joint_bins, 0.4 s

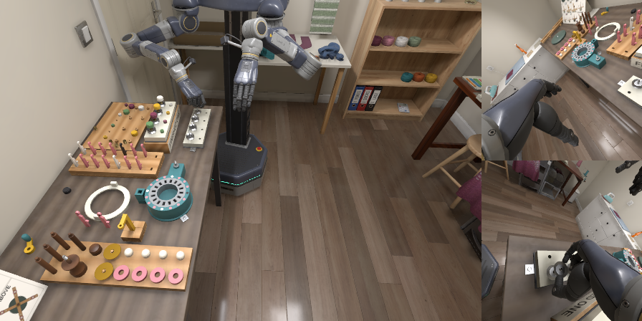R joints 50 72 -94 112 76 -56 -7, 406 -59 911, 0 0 -100, 38 92 0, 17, tips 17 24 107, 17 68 108, 6 45 65, -10 43 57, -22 41 52. L joints 41 82 -56 93 56 -97 38, 559 204 1097, 0 0 -100, -100 0 0, 96, tips 15 12 123, 21 -106 124, 4 -106 125, -13 -107 122, -28 -104 102. Torso joints 566. Base. Camera 1361 421 1629, -67 -18 -72, -27 96 1

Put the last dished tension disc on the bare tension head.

130 118 117 123 117 135 123 4 128 128 128 128 128 128 128 128 128 128 128 128 128 128 128 128 128 128 128 128 128 128 255 128 128 128 128 128 128 128 128 128 128 128 128 128 128 128 128 128 128 128
